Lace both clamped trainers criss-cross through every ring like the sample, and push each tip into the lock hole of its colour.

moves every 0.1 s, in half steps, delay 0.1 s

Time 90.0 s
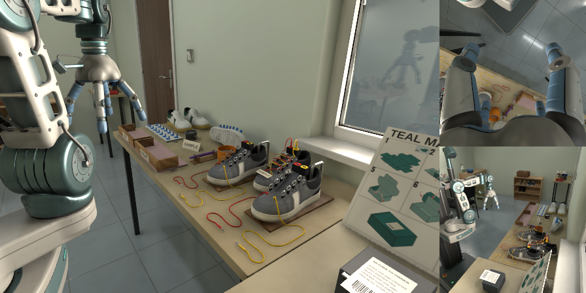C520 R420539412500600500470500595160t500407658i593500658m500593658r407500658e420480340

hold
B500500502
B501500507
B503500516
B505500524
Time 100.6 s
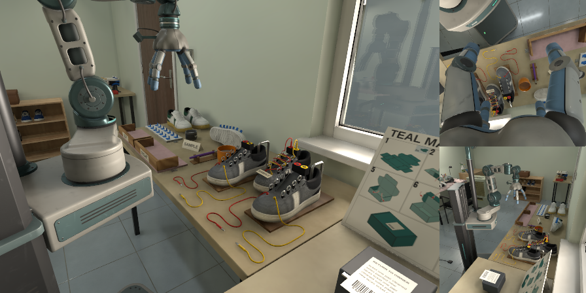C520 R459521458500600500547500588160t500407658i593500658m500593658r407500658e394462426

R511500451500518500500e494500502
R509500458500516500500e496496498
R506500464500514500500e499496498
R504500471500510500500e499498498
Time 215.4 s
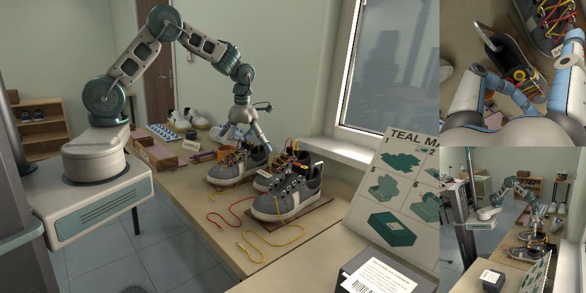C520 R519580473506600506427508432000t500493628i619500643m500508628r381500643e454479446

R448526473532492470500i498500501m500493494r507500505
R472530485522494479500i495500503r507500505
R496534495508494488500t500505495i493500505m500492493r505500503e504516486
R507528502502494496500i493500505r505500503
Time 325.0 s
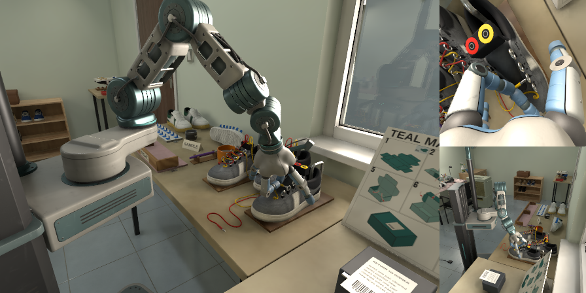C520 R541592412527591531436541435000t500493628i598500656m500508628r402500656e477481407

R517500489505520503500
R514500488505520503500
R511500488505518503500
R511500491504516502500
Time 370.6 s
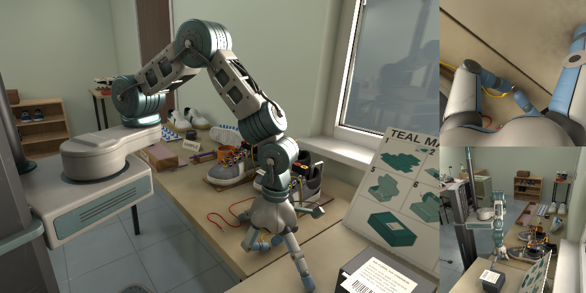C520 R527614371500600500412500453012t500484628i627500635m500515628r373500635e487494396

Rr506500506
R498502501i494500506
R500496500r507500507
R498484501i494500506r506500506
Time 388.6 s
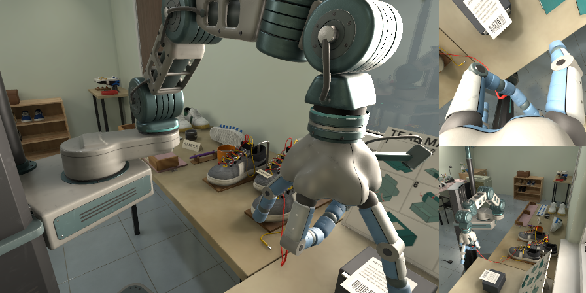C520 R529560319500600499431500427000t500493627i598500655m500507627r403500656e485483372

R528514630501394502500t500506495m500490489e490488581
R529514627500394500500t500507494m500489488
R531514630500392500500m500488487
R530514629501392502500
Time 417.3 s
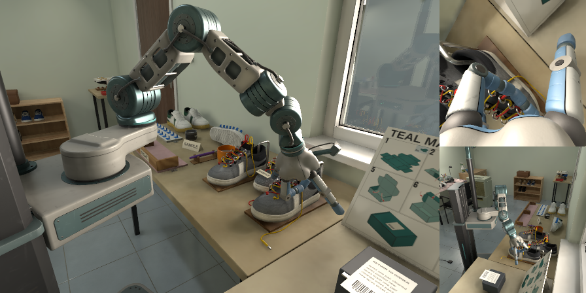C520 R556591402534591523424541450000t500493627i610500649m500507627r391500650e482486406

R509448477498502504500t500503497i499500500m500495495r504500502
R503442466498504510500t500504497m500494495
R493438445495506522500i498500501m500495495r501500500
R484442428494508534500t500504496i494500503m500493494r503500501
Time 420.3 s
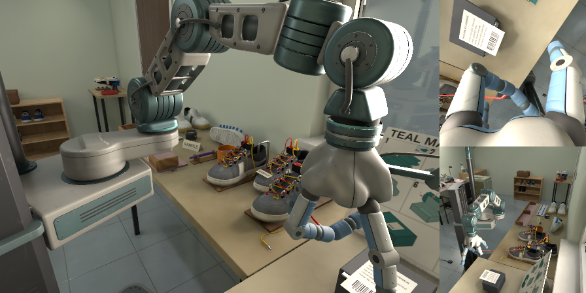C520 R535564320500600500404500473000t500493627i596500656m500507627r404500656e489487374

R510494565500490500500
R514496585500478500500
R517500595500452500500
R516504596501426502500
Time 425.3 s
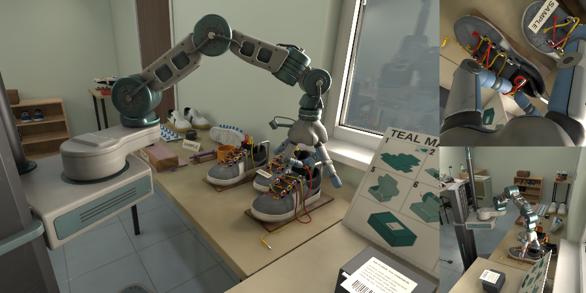C520 R559581418500600500590500543013t500484627i624500638m500516628r376500638e492489424

hold
hold
hold
hold
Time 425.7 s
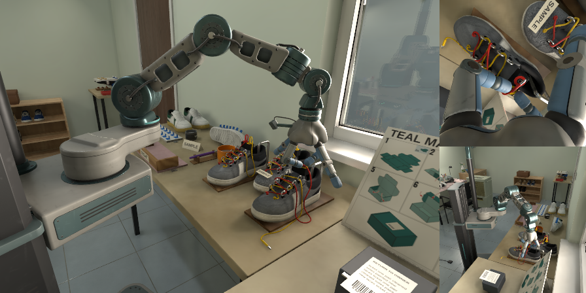C520 R559581418500600500590500543013t500484627i624500638m500516628r376500638e492489424

hold
Rt500502500m500497500
Rt500505500m500495500
Rt500505500m500495500
Rt500505500m500495500
Rt500505500m500495500
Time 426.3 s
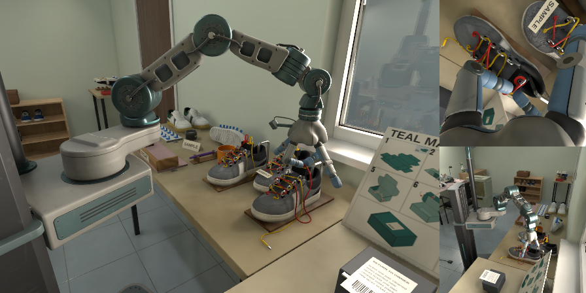C520 R559581418500600500590500543005t500488628i624500638m500512628r376500638e492489424

Rt500505500m500495500
Rt500501499m500498498
R500496500t500501498i498500502m500497497r502500502
R500490500502500499500i497500503m500497496r503500503
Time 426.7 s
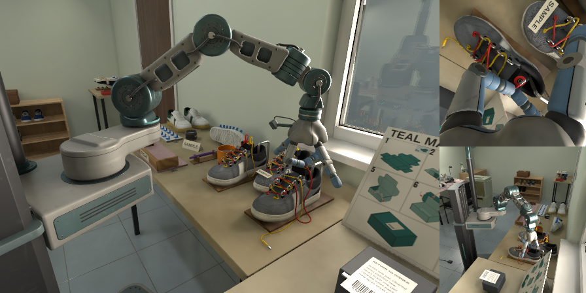C520 R559581418500600500590500543000t500492628i624500638m500509628r376500638e492489424

R495486494505502491500t500503498i496500504m500496497r504500504
R483488486508502478500i496500504m500495497r504500504
R472496476513504463500t500504497i496500503m500495496r504500503
R461506470520506449500i496500503m500494495r504500503
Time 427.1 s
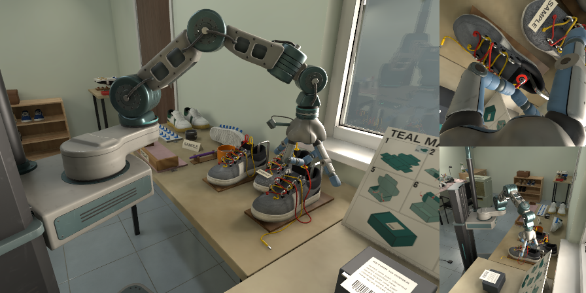C520 R558579417508600503590492542000t500492628i620500642m500508628r380500642e487485423

R463514471523508444500i496500503r504500503
R471520478525510443500t500504496i493500505m500493494r507500505
R487526490523510449500
R501530502521510459500t500505495i493500505m500492493r507500505
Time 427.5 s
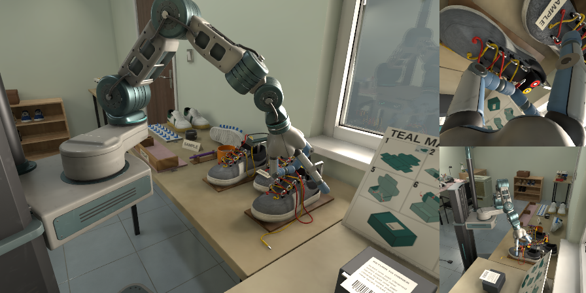C520 R552582412545588516581452533000t500492628i615500646m500508628r385500646e469479415

R507526505515508474500i494500504r506500504
R505518506508506491500t500506495i494500504m500492492r506500504
R501510504503502497500
Ri496500502m500491491r504500502
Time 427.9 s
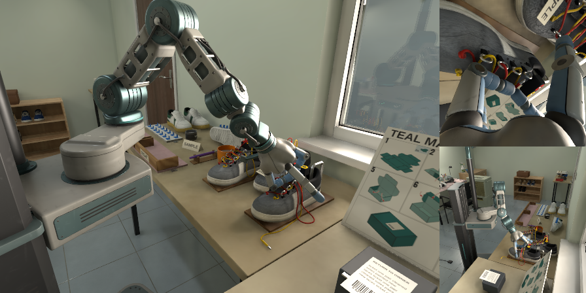C520 R553586412563575521571434522000t500492628i607500651m500508628r393500651e469483410

hold
hold
Rt500506494i496500502r504500502
hold
Ri496500502r504500502
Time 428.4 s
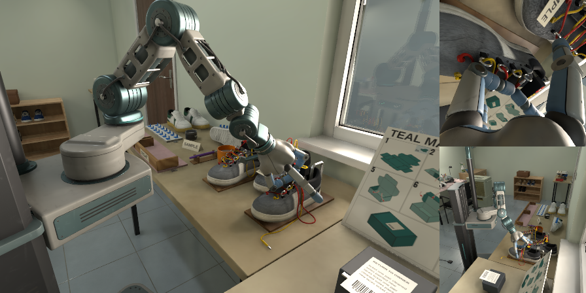C520 R553587413563574522571433522000t500492628i603500653m500508628r397500653e469483410

hold
hold
Ri498500501r502500501
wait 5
R501498504499496498500
R501498510496490498500
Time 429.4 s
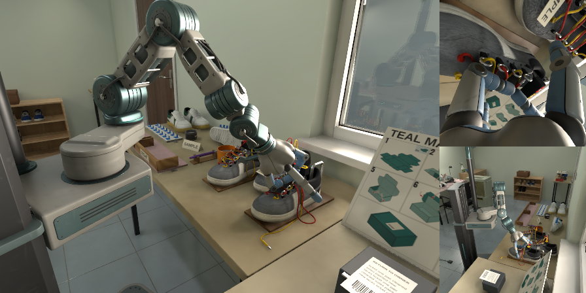C520 R553587413563574522571433522000t500492628i598500656m500508628r402500656e469483410

R499498517493484495500
R498498520492480494500
R495500519492474494500
R497500518491468495500
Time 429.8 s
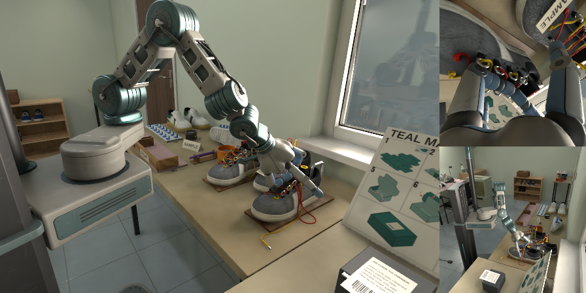C520 R552586416563574525566432532000t500492628i598500656m500508628r402500656e469484410

R497500515492470494500e499514490
R494502518493474495500
R496500508495486497500
R501500502499496498500
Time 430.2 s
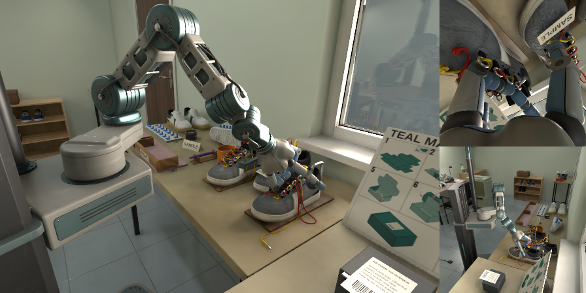C520 R551586419560573534555432550000t500492628i598500656m500508628r402500656e469486408

hold
hold
hold
Rt500502496i506500496m500495494r494500496
Rt500496498i515500491m500502497r485500491
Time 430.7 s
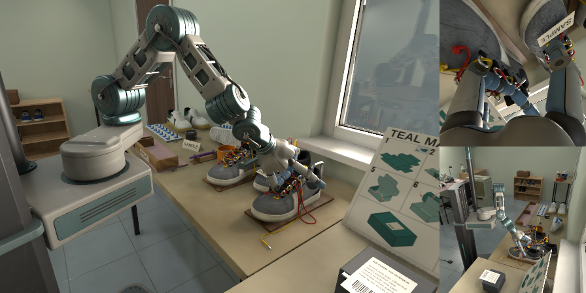C520 R552586420560573534553432551000t500492628i598500656m500508628r402500656e469486408

Rt500492500i519500488m500508500r481500488
Rt500492501i519500487m500509501r481500487
Ri514500489m500508502r486500489
Rm500503501
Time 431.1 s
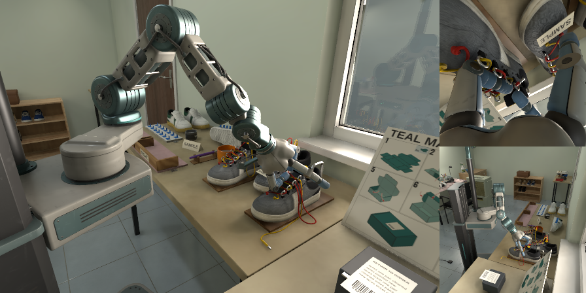C520 R552586420559573534553432551006t500487627i613500647m500512626r387500647e469486408

hold
R499498498
R496490498
R492480496
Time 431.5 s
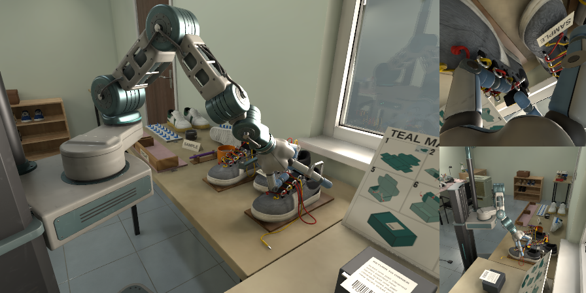C520 R551586420560573534553432551014t500483627i624500638m500517628r376500638e469486408

R489476496500500506500
R487480500496500514500
R488492510492502525500
R489502517490504532500
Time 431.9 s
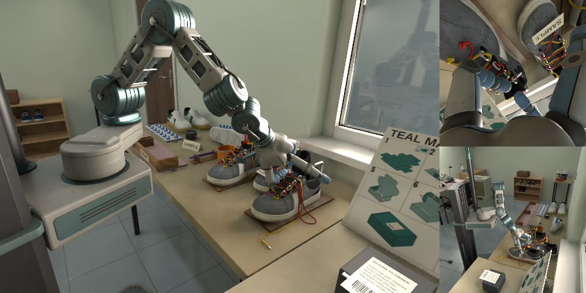C520 R549582419556576533556435552014t500483627i624500638m500517628r376500638e466482410

R493512519489506530500
R497518518491504526500
R503522513494502515500
R509526508
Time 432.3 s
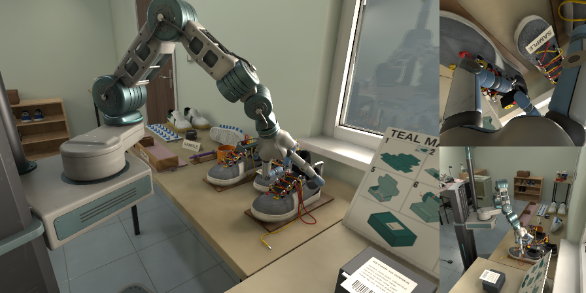C520 R547584423540588526570453553014t500483627i624500638m500517628r376500638e469480417

R508522506
R507514505500500500500
Rt500500501
hold
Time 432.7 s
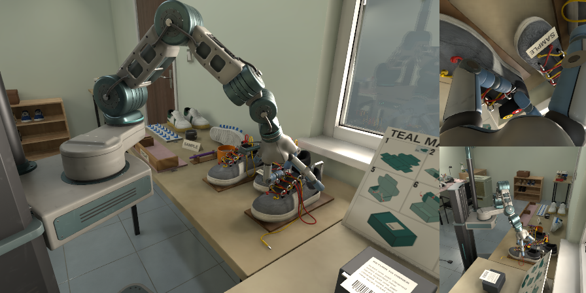C520 R548589424538589525571455553014t500483627i624500638m500517628r376500638e472483417

hold
Rt500500501
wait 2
Rt500505500m500495500
hold
Rt500505500m500495500
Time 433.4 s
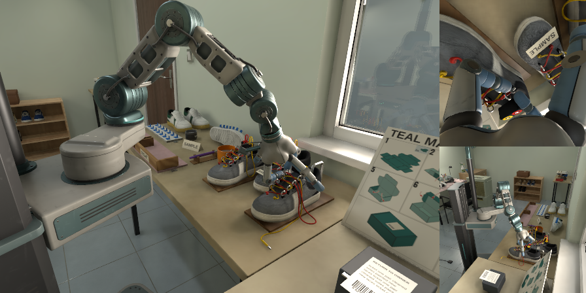C520 R548589424537589525572455553012t500485628i624500638m500516628r376500638e472483417

Rt500505500m500495500
Rt500505500m500495500
Rt500505500m500495500
R501500502t500502498m500497497
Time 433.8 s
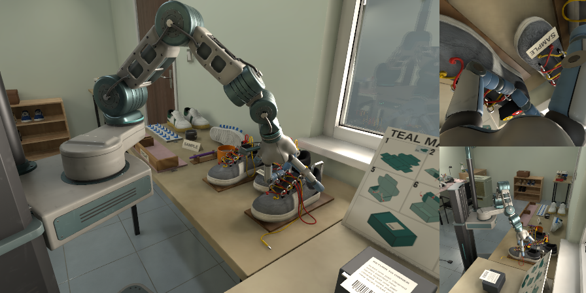C520 R548589424538589525572455553000t500491628i624500638m500510628r376500638e472483417

R497500505t500503497i498500502m500495496r502500502
R490498513i497500503r503500503
R484496521i497500503r503500503
R484488524i495500504r505500504
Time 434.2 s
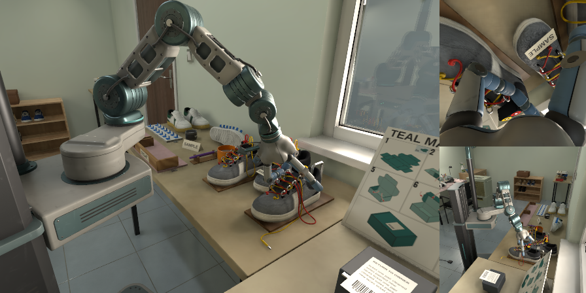C520 R547589426538589525572455553000t500493627i622500639m500508628r378500639e471482418

R485476523t500503498i493500505m500496496r507500505
R484460521498500501500i493500505m500495496r507500505
R480446517495500504500t500504497i493500505m500494495r507500505
R463440515488498510500i494500504r506500504
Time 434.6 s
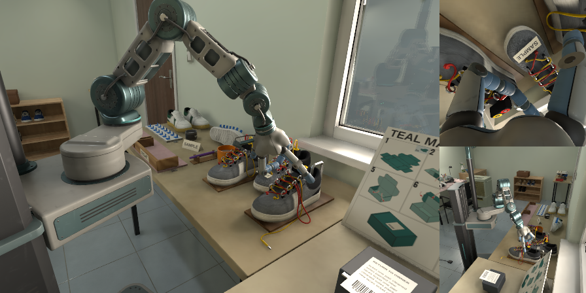C520 R544585430538589525571455553000t500493627i617500644m500508628r383500644e466479421

R442438512476498518500i493500504m500493494r507500504
R421444512470496523500t500504496i494500504m500493493r506500504
R407452513468494527500t500505496
R396468509473490528500i497500502m500492492r503500502
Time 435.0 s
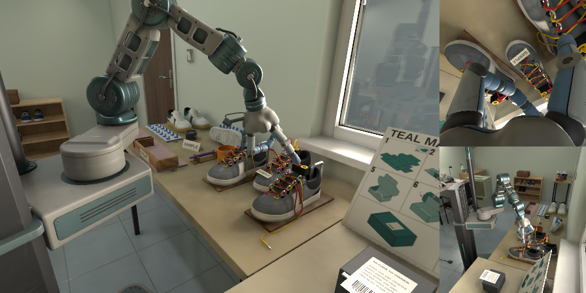C520 R532571433527595512575471560000t500493627i608500649m500508628r392500649e454471429

R383488510484486524500t500505495i496500503r504500503
R374504509491480521500i497500502m500491491
R371510509495478519500t500506495
R377508509497480518500t500506494m500490490
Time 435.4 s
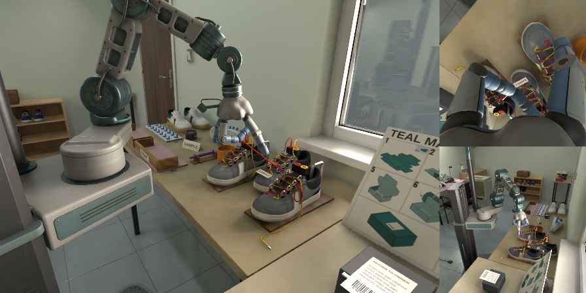C520 R507568435511599501571492570000t500493627i604500652m500508628r396500652e439465433

R393504509499484517500
R411496509499490511500i499500501m500489489r501500500
R432490510t500507494i498500501r502500501
R451488507i497500502r503500501
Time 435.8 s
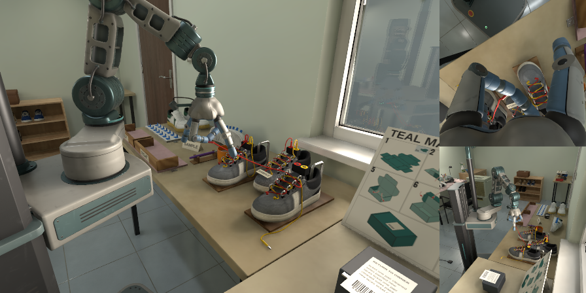C520 R484568437501600500563499578000t500493627i604500653m500508628r397500653e424462433

R468490506t500505496i496500502m500492493r504500502
R483494504t500504497i496500502m500494494r504500502
R491498502
Ri497500501
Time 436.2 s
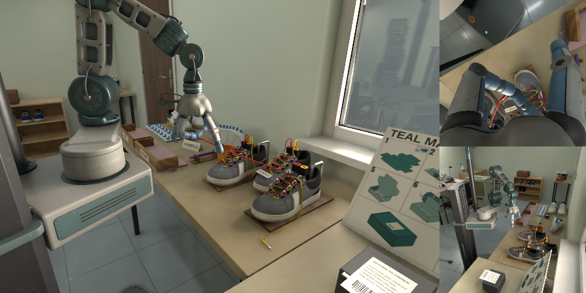C520 R477566438501600500562500578000t500493628i600500655m500508628r401500655e416461432

hold
hold
hold
hold
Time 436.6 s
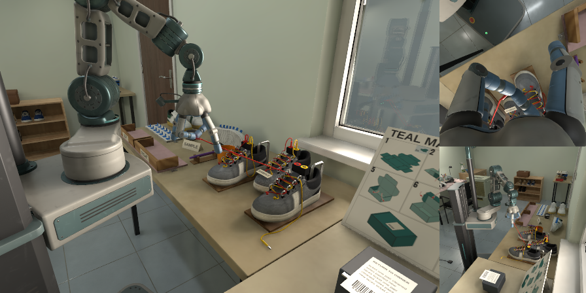C520 R476566438500600500562500578000t500493628i597500656m500508628r402500656e416461432

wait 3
Ri506500497r495500497
Ri512500494r488500494
Ri512500494r488500493
Ri511500493r489500493
Ri510500493r492500494
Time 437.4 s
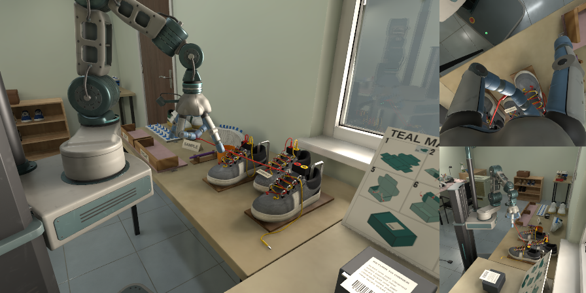C520 R476566438500600500562500578000t500493628i608500651m500508628r391500650e416461432

Ri509500494r491500493
Ri510500493r491500493
Ri507500494r491500492
Rr491500492
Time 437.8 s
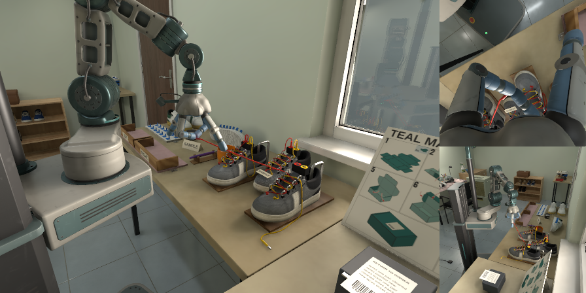C520 R476566438500600500562500578000t500493628i619500643m500508628r381500642e416461432

Ri504500496
Ri504500496
hold
R502502499i504500496
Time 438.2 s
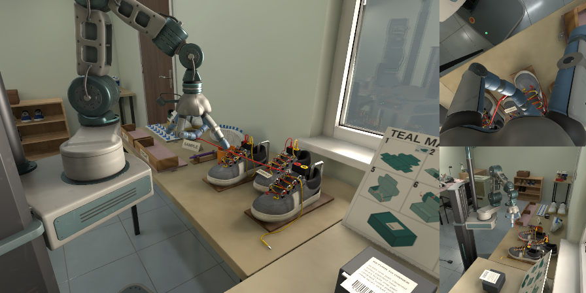C520 R476566438500600500562500578000t500493628i624500638m500508628r374500636e416461432

R509512489500502500500i502500498
R520526478500506500500
R535546460500510500500e559514492
R549562446500514500500
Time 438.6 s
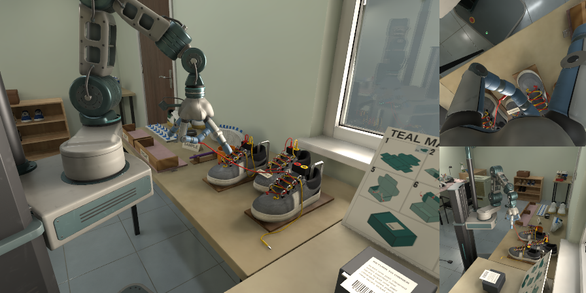C520 R479570435500600500565500576000t500493628i626500636m500508628r374500636e420462432

R552572438500516500500
R557574437500516500500
R555574438499514498500
R550572442499514498500
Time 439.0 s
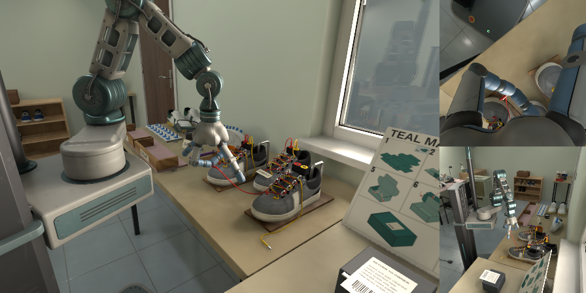C520 R491586422499600500573501569000t500493628i626500636m500508628r374500636e439467429

R542570454499510498500
R533566465500506497500
R521562475
R513558481
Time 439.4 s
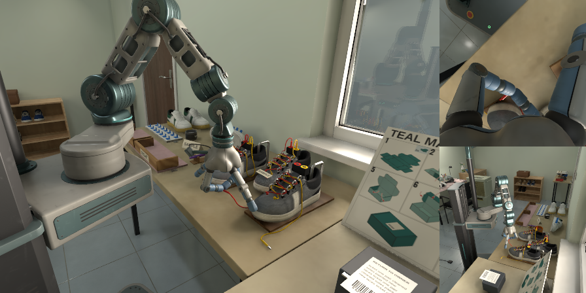C520 R499601413499600500577500564000t500493628i626500636m500508628r374500636e457475423

R511550488
R506540495
R502532499
R500526500
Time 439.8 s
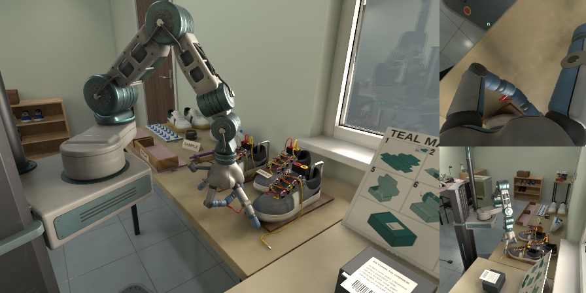C520 R500611411500600500577500564000t500493628i626500636m500508628r374500636e465482420

R502518499
R500512500
hold
Rr501500501
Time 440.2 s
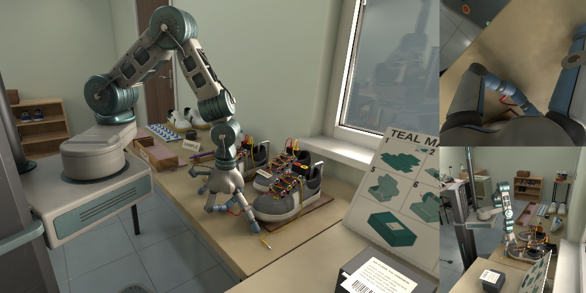C520 R501614410500600500577500564000t500493628i627500635m500508628r373500635e468485419

hold
Rr502500502
Rt500503498i500500499m500495496r502500501
Rt500501499i499500500m500498498r501500500
Rt500498500i500500501m500502500r499500500
Rt500496500i499500501m500504500
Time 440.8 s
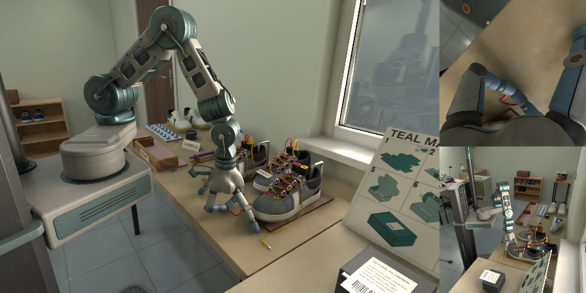C520 R501614410501600500577500564000t500493628i626500636m500508628r375500637e468485419

Rt500494500i499500501m500506500
Rt500492500m500507500r502500502
Rt500495500i498500502r502500502
Rm500503499r503500503
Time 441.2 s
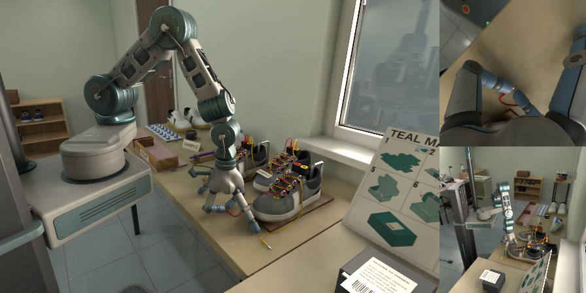C520 R501614410500600500577500564008t500487628i627500635m500514628r372500635e468485419

Rr504500504
R500496500i497500503r505500505
R500484500
R498466501i497500503e474480506
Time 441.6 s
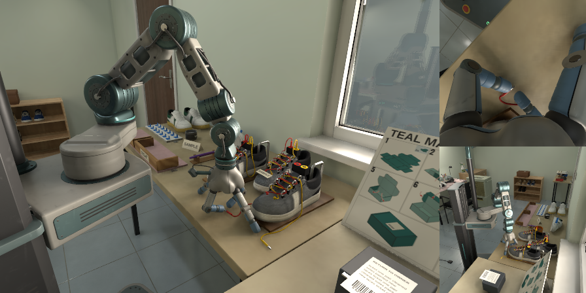C520 R501613410500600500577500564013t500484628i626500636m500516627r375500637e468485419

R499452498500506500500i498500502r501500501e467474507
R505446491500522500500i499500501r499500499
R513446484500542503500
R519450476501568502500
